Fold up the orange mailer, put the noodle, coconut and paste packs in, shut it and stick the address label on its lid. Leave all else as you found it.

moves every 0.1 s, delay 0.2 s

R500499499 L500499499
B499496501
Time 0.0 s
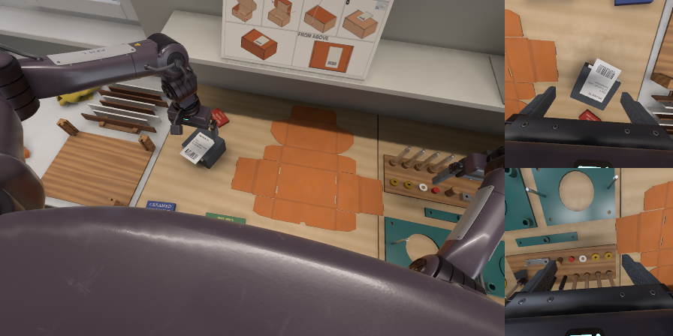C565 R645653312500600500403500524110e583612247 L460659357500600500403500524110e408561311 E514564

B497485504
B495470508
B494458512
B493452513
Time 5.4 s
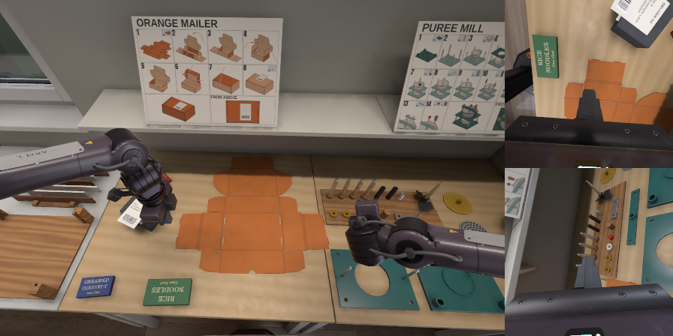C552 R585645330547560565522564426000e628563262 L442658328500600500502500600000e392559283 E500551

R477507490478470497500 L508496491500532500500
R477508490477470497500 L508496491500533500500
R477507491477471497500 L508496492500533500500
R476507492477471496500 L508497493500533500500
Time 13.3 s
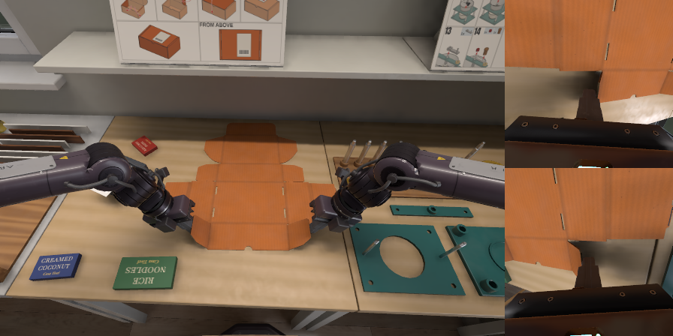C552 R541651319462593500593538501000e621556277 L465651318538593500593462500000e386555276 E500551

R469500499500500492500 L531499499500500508500
R473507499500500494500 L527506499500499505500
R479511499500500496500 L522511499500500503500
R484515498 L516515498500500503500
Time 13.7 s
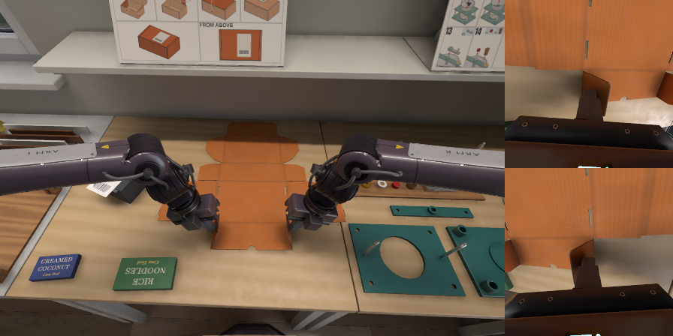C552 R529649318473596499596527501000e610556289 L477649318527596500596473500000e397555288 E500551

R490516498501500498500 L510515498
R494513499501500498500 L506513499501500502500
R497507499 L502508499
R499500499500500499500 L501500499
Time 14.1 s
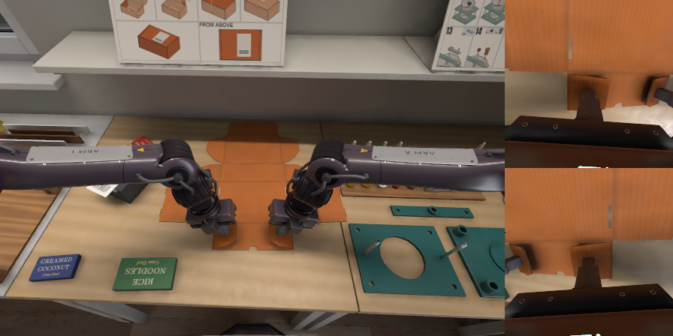C552 R521655318478598500598522501000e601559295 L485655318522597500597478501000e405558295 E500551

R499487501 L501486501500500501500
R500472505500500498500 L500472505500500502500e505483505
R505465517500500496500 L496465517500500504500
R509467530500500495500 L490467530500500505500
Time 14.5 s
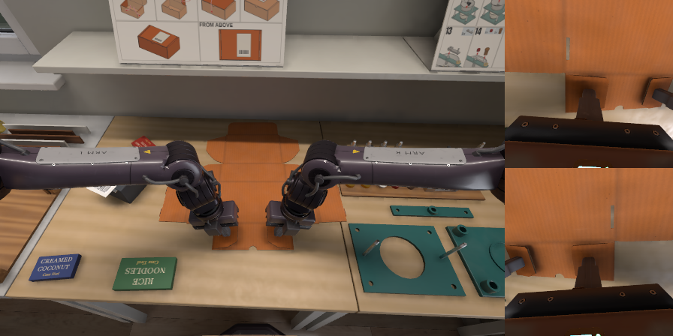C552 R520655318480598500598520501000e599559296 L486655318520598500598480500000e407558296 E500551

R518480541500500495500 L482480541500500505500
R525493546500500496500 L475493546500500504500
R531503546500500496500 L469502546499500504500
R535506543500500495500 L465506543500500505500
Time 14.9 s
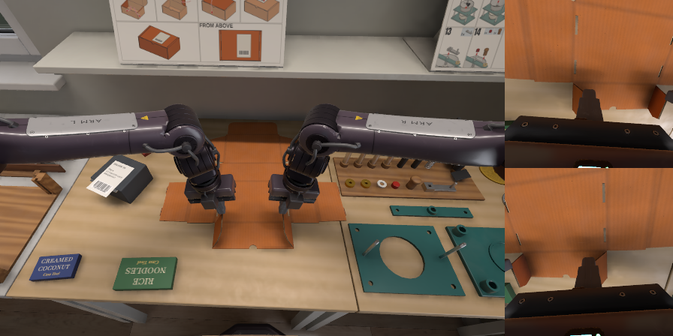C552 R525642331486599500599514501000e596551299 L481642331514599501599486500000e410550299 E500551

R536506541500500495500 L464507541501500505500
R535507541501500496500e482497509 L465508541501500504500
R533514540501500496500 L467513540500500504500
R529519537501500495500 L471519537500500505500
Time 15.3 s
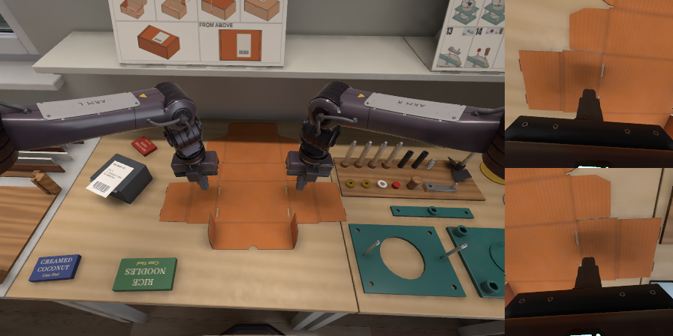C552 R539645351493600499600507501000e592550301 L466645350507600500600493500000e414549300 E500551

R520519527 L481519527501500504500
R511515516501500498500 L490515516
R504508505 L496508506501500501500
hold
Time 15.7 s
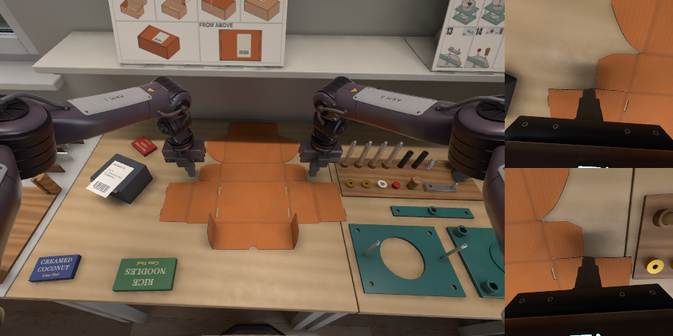C552 R551652367498600500600502501000e582553304 L454652366501600499600499500000e424553304 E500551

R500499498
hold
hold
hold
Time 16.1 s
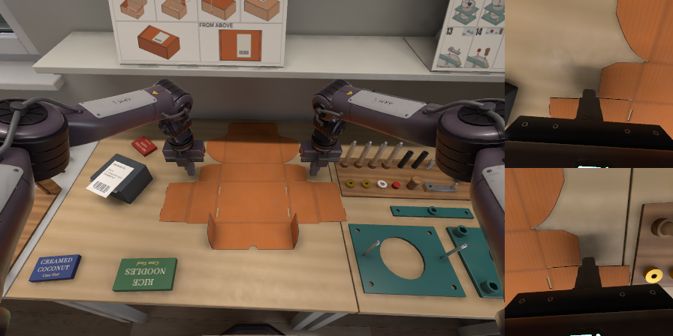C552 R552654369499600500600501501000e580554305 L453654368501600500600499500000e427554305 E500551

R500500497 L500500497
R500499496
hold
R500499498
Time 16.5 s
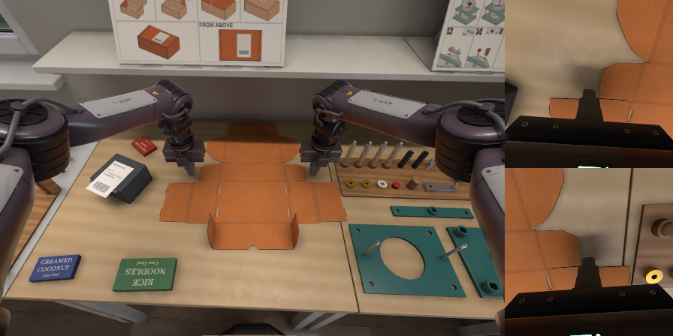C552 R552654369500600500600500501000e580554305 L453654368500600500600500500000e427554304 E500551

hold
hold
R501508502500500499500 L500508502
R502515506 L501515504
R500513504 L503514503500499501500
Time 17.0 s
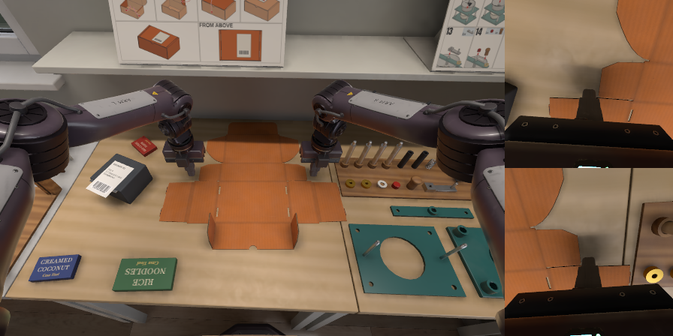C552 R552654368500600500600500501000e580554305 L453654368500600500600500500000e426554304 E500551

R498507501 L504507500
R494503498500500500500 L506502498500500500500
R490503498 L510503498
R488504498 L513503498
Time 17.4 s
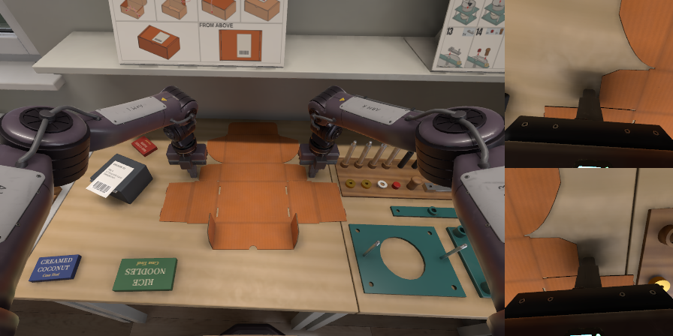C552 R553659371500600500600500501000e575558306 L454659370499600500600501501000e432558306 E500551

R488503498 L513503498
R490502498 L509502498
R491501498 L508500498
R491497498500500503500 L507497498500501497500
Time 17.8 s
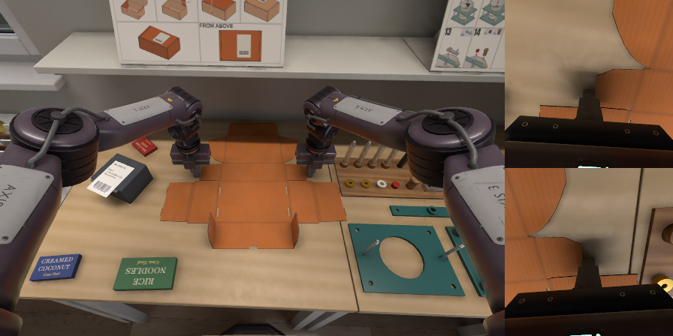C552 R551659372502600500600498500000e572559307 L456659371498600500600502501000e435559307 E500551

R492494498500500505500 L507494498500501495500
R492490498500499509500 L507490498500501491500
R492488497500499512500 L508487497501501488500
R491488496500499514500 L509488496501500486500
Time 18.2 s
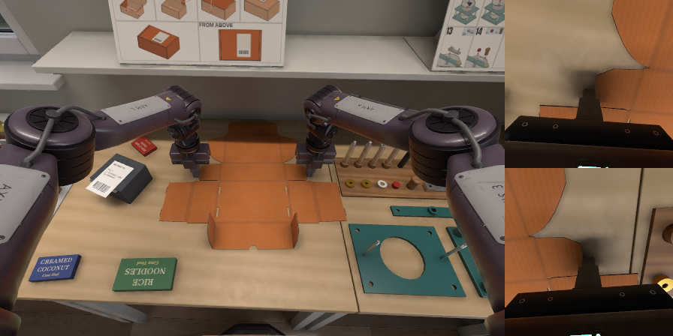C552 R550659371501600500600499500000e573558306 L456659370500600500600500501000e433558305 E500551

R490490497500500516500 L510490497500500485500
R488491498500500517500 L512492498500501483500
R487493498500499517500 L514492498500501482500
R483494498500499515500 L517493498500501484500
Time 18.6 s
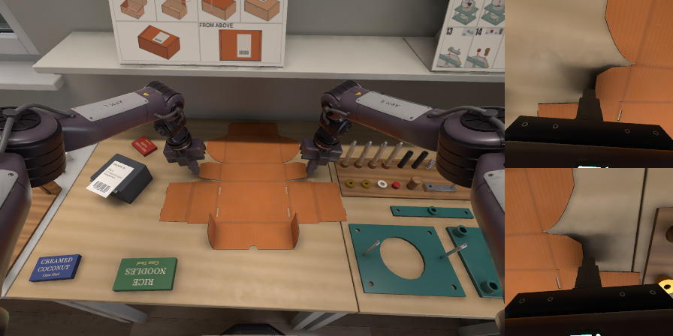C552 R549654371483599500599517500000e582557304 L457654370517599501599483502000e423557304 E500551

R477495498500499513500 L522495498500501488500
R471496498500499507500 L528496498500501494500
R475495498500500498500 L525495499500500502500
R472491498500500493500 L528491498500500507500
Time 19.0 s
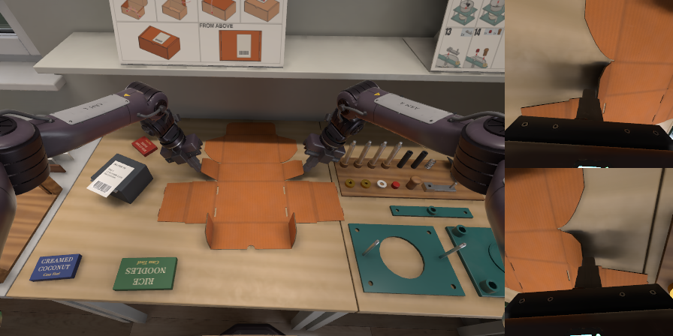C552 R544651371463593500593537501000e587559303 L463651371537593501593463501000e418558302 E500551

R469492497500500490500 L532492497500500510500
R470499497500500491500 L530499498500500508500
R474507498500501494500 L527506498500500506500
R481513498500501496500 L521512498500500504500
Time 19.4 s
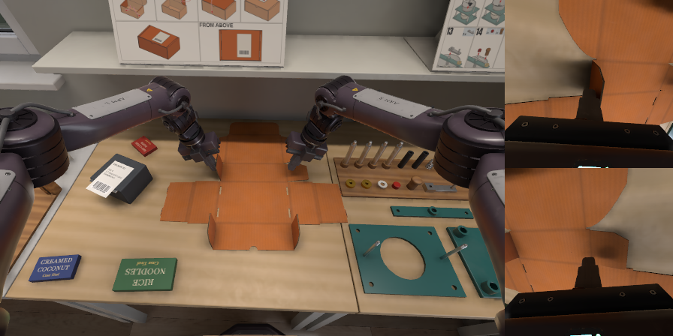C552 R532649370471596499596529501000e580557305 L475649370529596500596471501000e426557304 E500551

R485515498 L516515498500500503500
R490515498501500498500 L510516498
R494514498 L506514498500500502500
R498508498500500499500 L502508498
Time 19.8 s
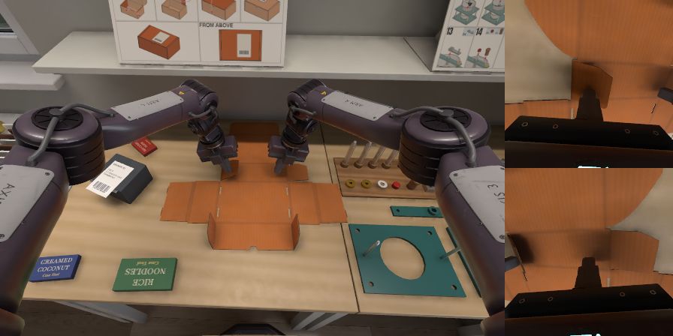C552 R522654370477597499597523500000e568559307 L484654370522597500597478501000e438559306 E500551

R500502498500500499500
hold
R501499498 L500500497501500500510
R501494498 L501489496505499500506e481491500
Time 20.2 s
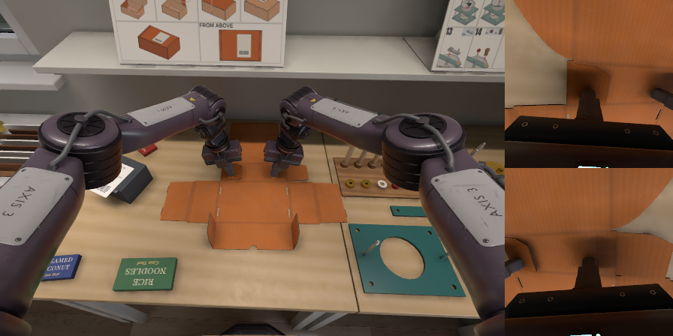C552 R521658371479598500598521500000e564562307 L486657371520598500598480501000e442561307 E500551

R501488498499500499510 L501474494510498501508e464483498
R500484497499500498508 L498466487514498501500e452488492
R499482496 L496465479516498501500e451499487
R500481496499499498509 L494470471516497502503e452507481
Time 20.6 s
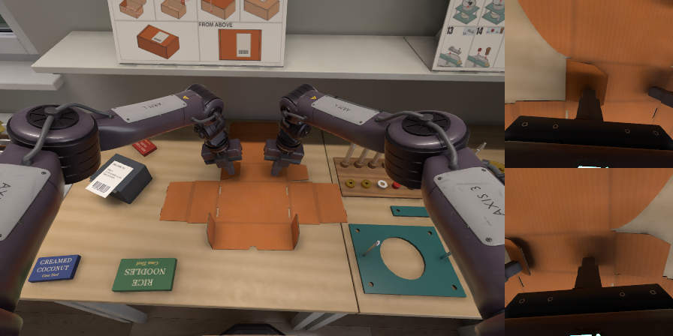C552 R521656370480598499598520500000e564560307 L486652369519598508598481501000e433556305 E500551

R501480498499499498500 L492477462517497502500e457511478
R502480499499500498507 L490484455518498503504e460507477
R506479499498500497500 L490489451518498503500e467506478
R509481500498500497510 L492493449518498502503e474505480
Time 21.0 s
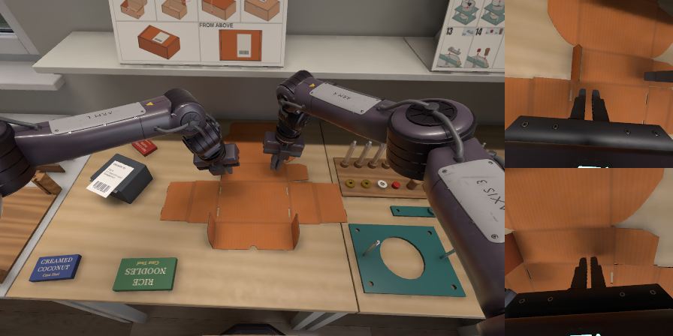C552 R521648371483599498599517501006e564556308 L484639358516593533599483500010e411558297 E500551

R514485501498500497500 L491496448518497502500
R516491501498500497504 L492498453516497502504
R515495502 L494502464513498502500
R513499501499499499500e491498500 L495505472511499502500
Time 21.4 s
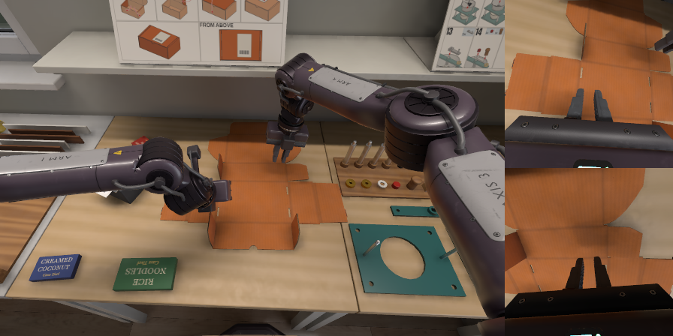C552 R524640372487599495599513500017e561551308 L479636336511581558599487500017e398560288 E500551

R513500500 L495506474510499501500
R511499500500500499500 L495505475509499501500
R510499500500500499500 L495505479508499501500
R507500499 L496504488505499501500
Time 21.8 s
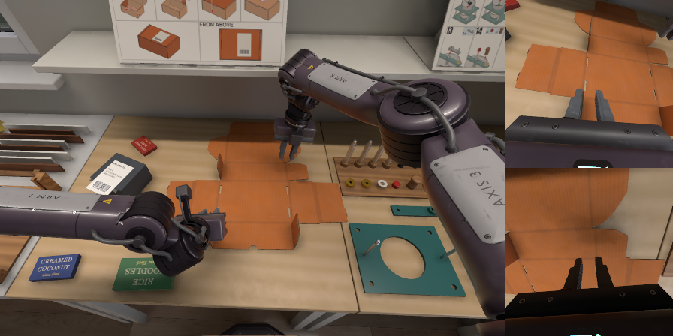C552 R530639373490599493599510501021e559549308 L477637322508570571599489500021e395560285 E500551

hold
hold
hold
hold
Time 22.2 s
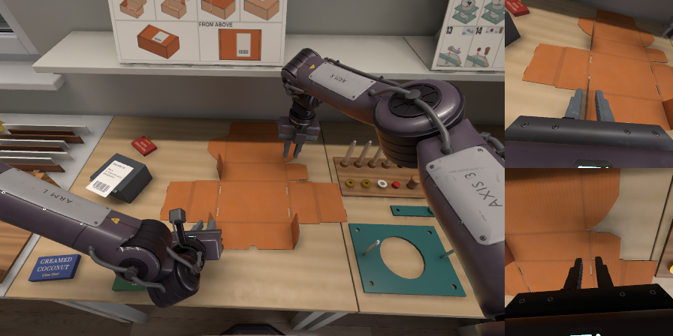C552 R532639374490599493600510501021e557550308 L474639317506564577599490501021e403550294 E500551

hold
R502500496
R503500495
hold
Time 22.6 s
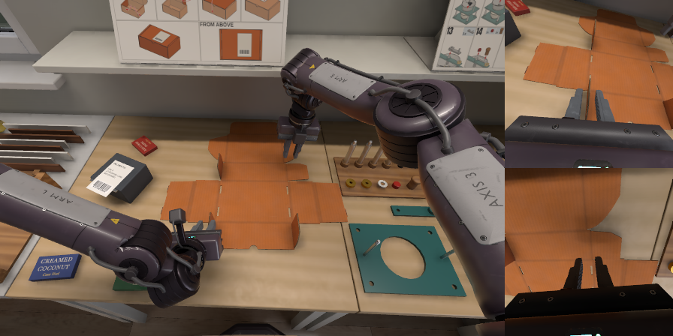C552 R532639374491599493600509501021e558550308 L475639317506564577599490501021e403550294 E500551

L501499499
hold
hold
R504498496500501499500 L504499507497500499500
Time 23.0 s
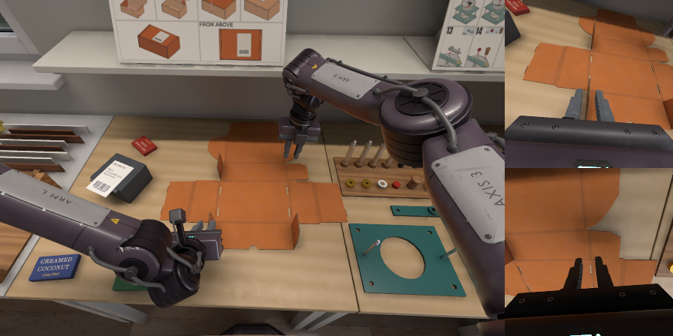C552 R533639374491599493600509501021e559549308 L475639317506564577599490501021e403550294 E500551

R508498495500501499494 L507498515494501499495
R510497495 L505498518493502499500
R511497495501500499500 L505497520493502499500
R511497495 L506497521493501499500
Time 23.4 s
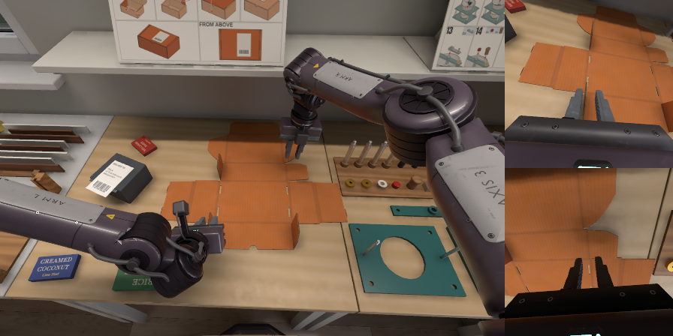C552 R534639373491599493600509500021e561549308 L476639320507567574599489501021e397557288 E500551

R512497496 L507497521492501500500e506515502
R515497496501500499494 L510496528490502499494e512507508
R520497494502500498500 L513495540485502498500
R524499493502500498500 L515494549482503498500
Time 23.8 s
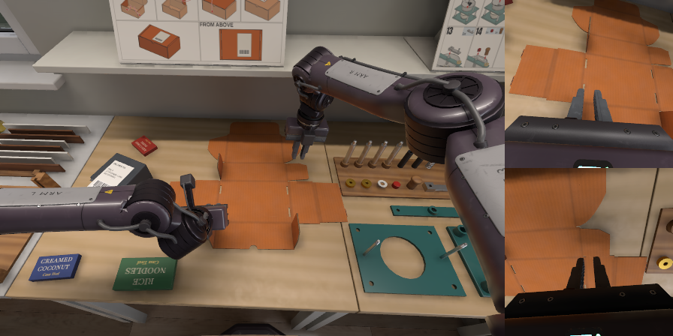C552 R539638373492600494600508500015e567547308 L478638330509575565599488500016e395566284 E500551

R526503493501501498500 L516493551481503498500
R521509494501501498493 L515497546481503498490
R514513496502500497500 L513503540482503498500e541484527
R509516496 L510509536483503498500e546481526
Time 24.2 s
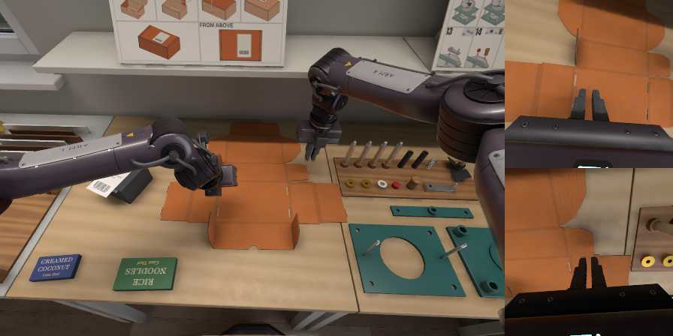C552 R548638371496600496600504500007e577545306 L484637350514589544599485499010e405565293 E500551

R506516496501500498500 L507516527485503498500e547491521
R505515497501501498500 L504526517485502498500e548500515
R503514498 L502530512486502498500e552502511
R501512498501500499500 L501525509490501498500e549502509
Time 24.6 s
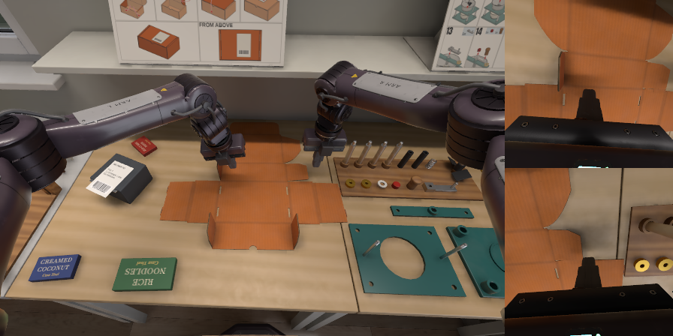C552 R553645369499600498600501500000e580548305 L489641366518597518598482499000e423559303 E500551

R501508498 L500519505494501499500
R500508497501500500500 L499516501
R500509497 L499516498499500500500
R499510498 L498513498
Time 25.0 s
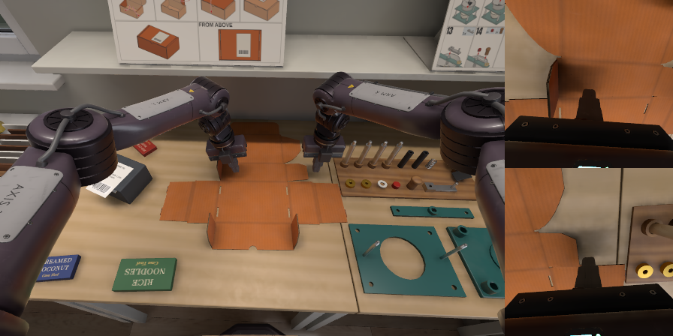C552 R554651369500600499600500499000e579551305 L490652370521598501598479499000e442560306 E500551

R499509499 L500509498
R500506498 L499506498
L499505497
L499506497
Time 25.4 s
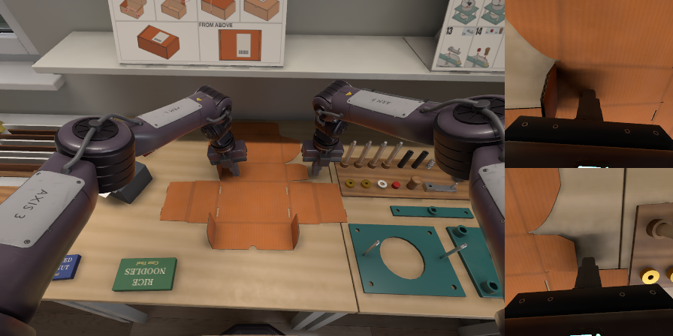C552 R554655369500600500600500499000e578554306 L490658371521598499598479499000e447563306 E500551

hold
hold
hold
R499499499
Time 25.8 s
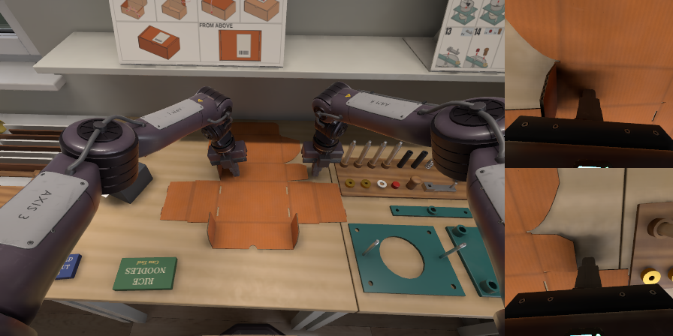C552 R554656370500600500600500499000e578554306 L490658371521598500598479499000e448564307 E500551

R498499501
R498499502
hold
hold
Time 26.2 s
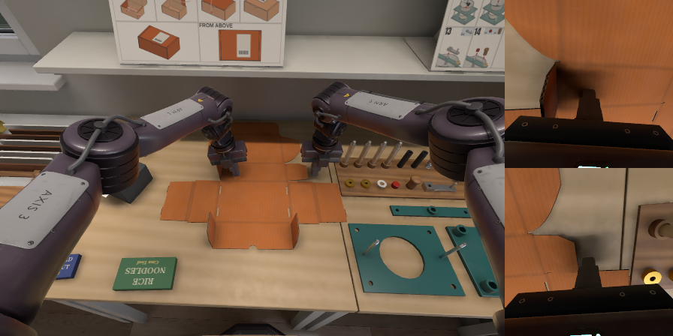C552 R554656370500600500600500499000e577554306 L490658371521598500598479499000e448564307 E500551

hold
R500504499
R499509499
R498510499
R496507499
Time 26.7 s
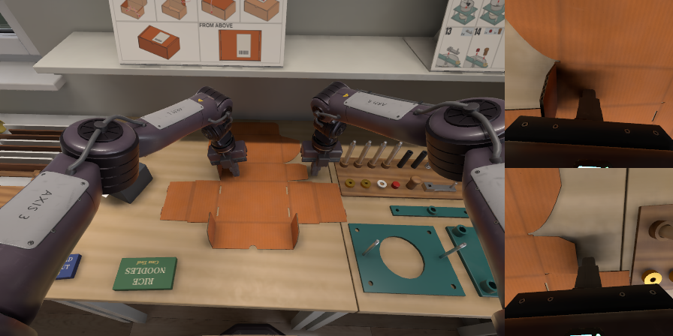C552 R554656371500600500600500499000e576555307 L490658371521598500598479499000e448564307 E500551

R493503499
R490502499
R488502499 L500505497
R487502499
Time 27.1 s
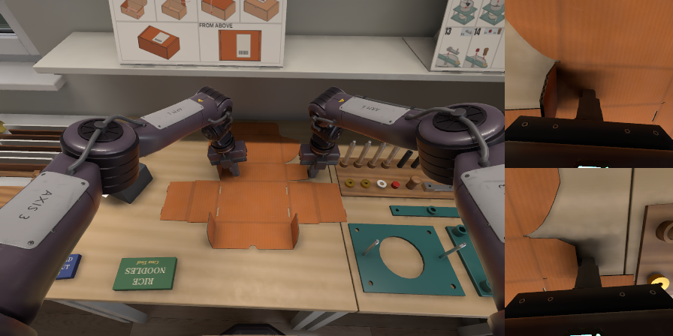C552 R553659371501600500600499499000e574557307 L490658372520598500598480499000e448564307 E500551

R491501498
R492499498
R493496498
R494492498500500504500
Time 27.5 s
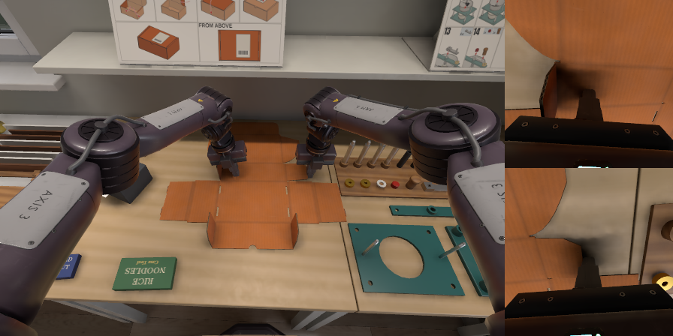C552 R550659371501600500600499499000e572557307 L489658372520598500598480499000e448564307 E500551

R494490499500500508500
R494490499500499511500
R494491499500500513500
R493491499500500514500
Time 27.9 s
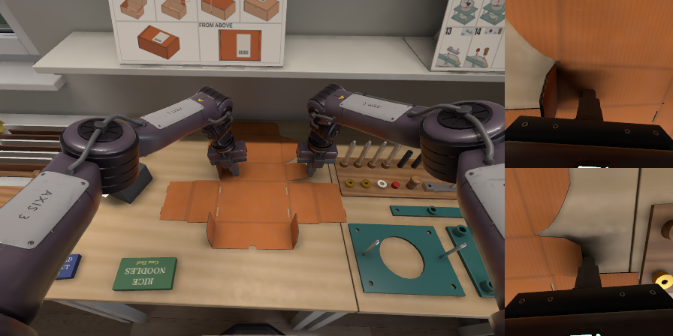C552 R550657370496600500600504499000e576556307 L490658371520598500598480499000e448564307 E500551

R492492499500500515500
R491492499500500516500
R489493499501500514500
R485495499501500510500
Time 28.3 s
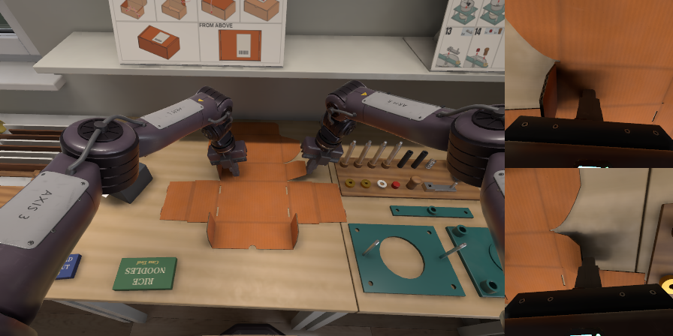C552 R548653371476597500597524499000e585556304 L490658371520598500598480499000e448564307 E500551

R481495499500500503500
R476493499499500497500
R471493499500500492500
R468495499500500490500
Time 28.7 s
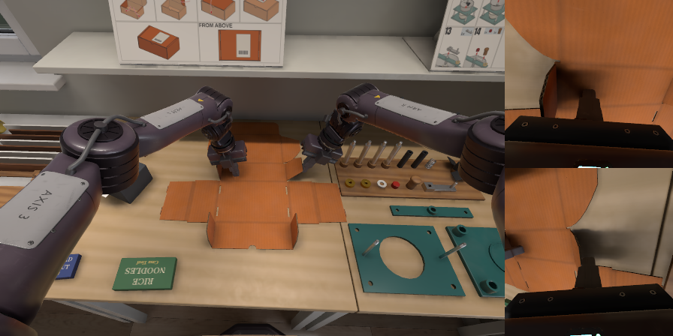C552 R542651371462593500593538499000e588557302 L489658371520598500598480499000e447564307 E500551

R469500499500500492500
R472506500500500494500
R479512500500500496500
R485516499500500497500
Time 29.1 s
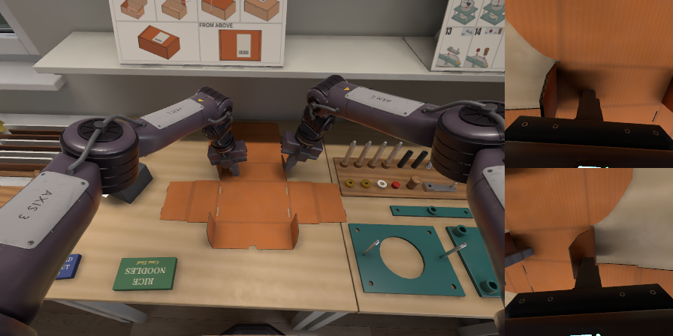C552 R529649370473596500596527499000e578555306 L490658371520598500598480499000e448564307 E500551

R491517499500500498500
R494515499500500498500
R497508499
hold
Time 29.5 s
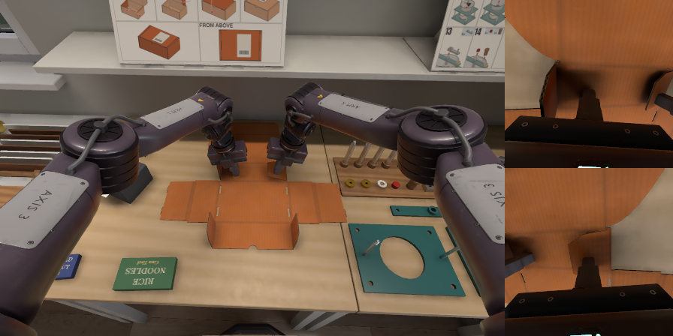C552 R522655371478598500598522499000e567559308 L490658371521598500598479499000e448564307 E500551

R500502499
hold
hold
hold
R500500499 L500503497
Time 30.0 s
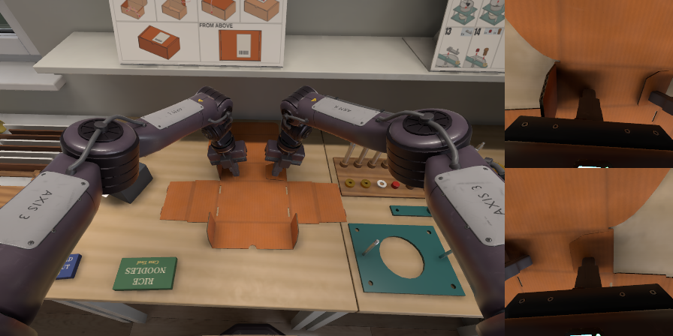C552 R521657371480598500598520499000e565560308 L490658372520598500598480499000e448564307 E500551

R500486499 L500494497
R500469499 L500482496
R500457498 L500467496
R499456496 L499458496
R500471496 L499460497
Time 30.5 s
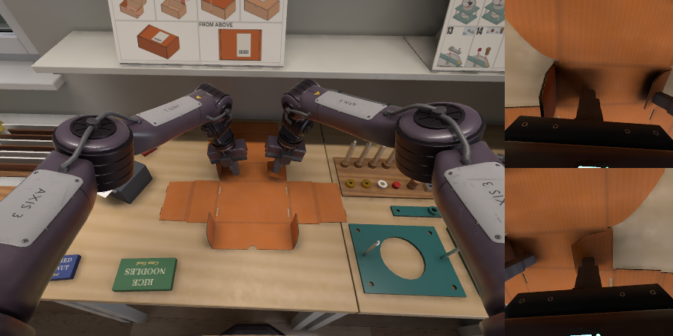C552 R521651370480598500598520499000e568556307 L490655370521598500598479499000e445561306 E500551

R501490497500500500510 L499469495500500500510
R503500499499500499507 L497484488504499501507
R505501500 L494496480509499502500
R504500499499500498509 L492500475511499502509e458510489
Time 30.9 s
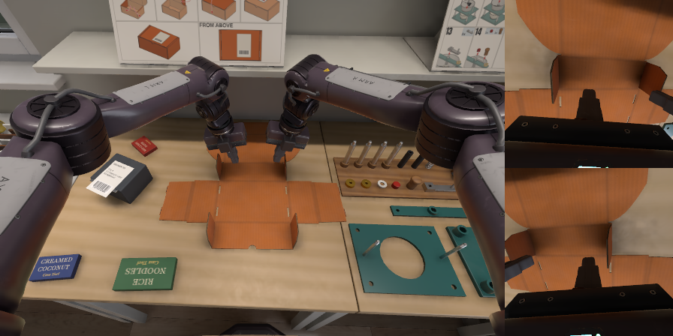C552 R521639370479598500598521499000e572549308 L490639370521598500598479499000e439553307 E500551

R506499499499500498500 L492500469514498502500e457513485
R508499500499499498500 L491500463516498502500e457515481
R510500500499499497508 L491500458518498503508
R510499501498500497500 L490500455521498504500
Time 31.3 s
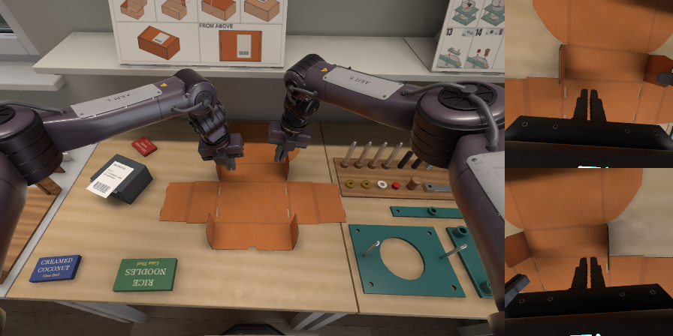C552 R524639371482598499598518499004e570549307 L487638360517597517599483499004e419556302 E500551

R511500500498500497504 L489502451522498504505
R511500500499500497500 L488502450522498504500
R511499500498500497505 L488501451523497504504
R511499501498500497500 L489500453522497504500
